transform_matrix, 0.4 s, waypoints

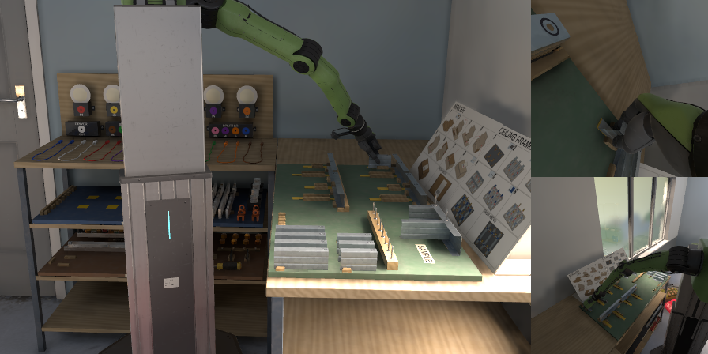R 81 -776 48, -36 -47 -80, 88 -46 -12, 0, tips 13 40 124, 23 50 125, 5 52 125, -10 43 56. Base. Camera -1808 127 579, 93 -24 -28, -25 -97 0
matrix: 0.312 0.881 -0.357 0.081 0.752 -0.458 -0.474 -0.776 -0.581 -0.120 -0.805 0.048; gripper: 0.000; thumb: 0.013 0.040 0.124; index: 0.023 0.050 0.125; middle: 0.005 0.052 0.125; ring: -0.010 0.043 0.056
base: 0.000 0.000 0.000

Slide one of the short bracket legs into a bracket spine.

matrix: 0.316 0.882 -0.350 0.077 0.745 -0.459 -0.485 -0.786 -0.588 -0.108 -0.802 0.048; thumb: 0.018 0.061 0.115; index: 0.020 0.039 0.121; middle: 0.005 0.045 0.122
base: 0.000 0.000 0.001
